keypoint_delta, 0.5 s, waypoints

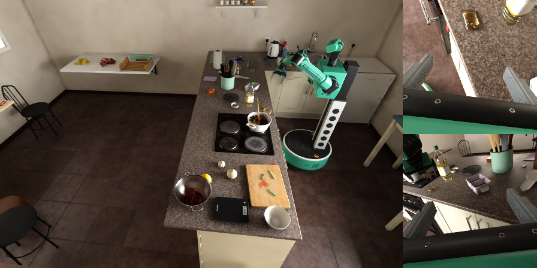R 1010 1031 2528, -87 14 -47, -47 6 88, 110. L 769 1100 2117, -41 72 -57, -81 1 59, 110. Base. Camera 1305, -2 65 76, 100 3 0

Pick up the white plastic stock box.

R500499498500501500500499500 L500500498499500500499500500 B512408453
